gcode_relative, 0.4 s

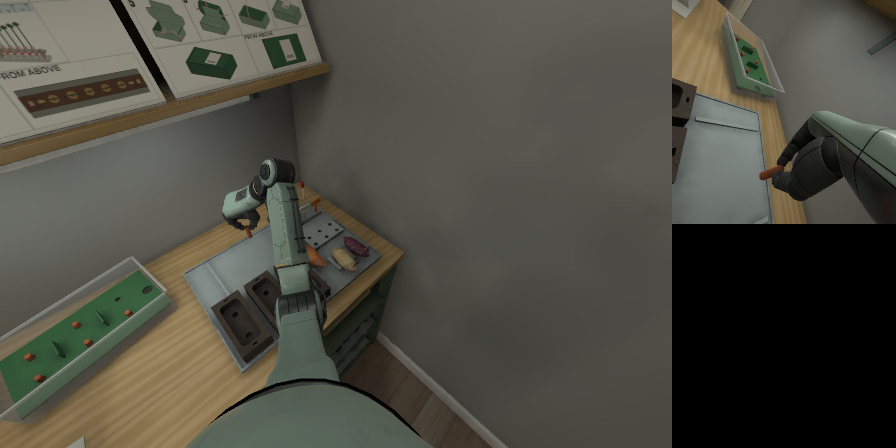R 735 99 161, 25 2 -97, 22 97 7, 1, tips 20 42 148, 22 69 150, 8 55 75, -14 52 68. Base. Camera 108 -22 748, 68 -19 -71, -27 -96 0

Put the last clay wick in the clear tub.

G91 G1 X-18.4 Y90.9 Z4.7 A-0.1 B-0.1 C7.2 S0.2
